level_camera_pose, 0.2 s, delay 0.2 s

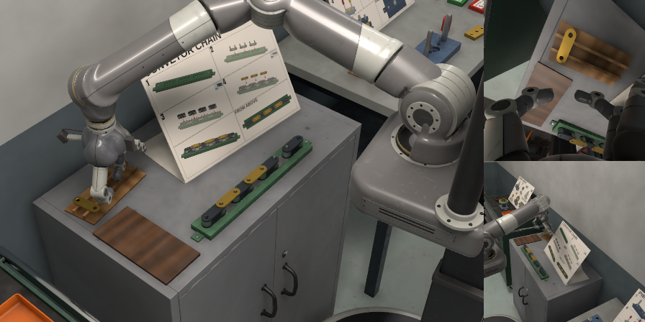R -286 1116 1150, 1 100 0, 20 0 98, 35, tips 0 -30 158, 30 123 158, 0 28 161, -30 125 157. Base. Camera 1210, 0 67 74, 100 0 0
R428779537501600500520500598035t500500500i500500500m500500500r500500500 B500500500

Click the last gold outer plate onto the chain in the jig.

R412786541500600500546500589035i500503498m500501500
